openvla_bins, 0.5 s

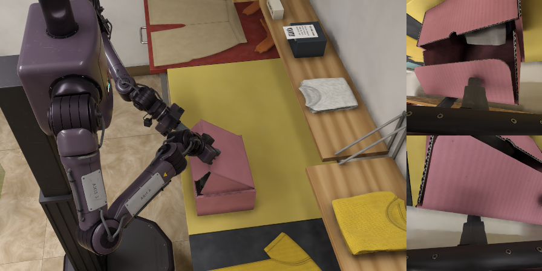R 44 56 1490, 53 18 83, -62 -58 53, 0. L -42 4 1562, 76 62 19, 40 -69 61, 0. Base. Camera 1397, -1 -66 -75

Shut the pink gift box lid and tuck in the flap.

120 136 135 128 128 128 0 131 141 143 128 128 128 0 128 128 128
